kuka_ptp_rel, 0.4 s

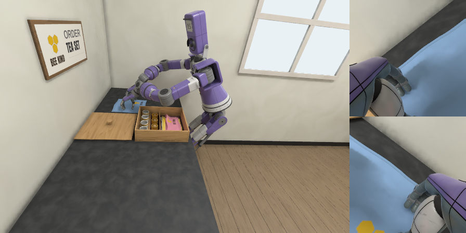R joints 104 35 -96 87 43 -58 69, 623 -131 24, 0 -2 -100, 100 -1 0, 46, tips 15 17 124, 21 77 125, 4 78 125, -13 78 121. L joints 90 23 -76 82 31 -70 62, 625 54 24, 1 2 -100, -100 1 -1, 46, tips 15 -16 125, 21 -77 126, 4 -77 125, -13 -77 122. Torso joints 408. Base. Camera 397 1269 648, -12 -86 -49, -99 8 10

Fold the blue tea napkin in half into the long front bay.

R: PTP_REL {A1 -0.33, A2 -0.15, A3 -0.06, A4 -0.36, A5 -0.38, A6 0.34, A7 0.14}
R: GRIP(45.5)
L: PTP_REL {A1 0.79, A2 0.10, A3 -1.47, A4 -0.49, A5 0.77, A6 1.11, A7 0.28}
L: GRIP(46.0)
SET_torso({t1 -1.1})
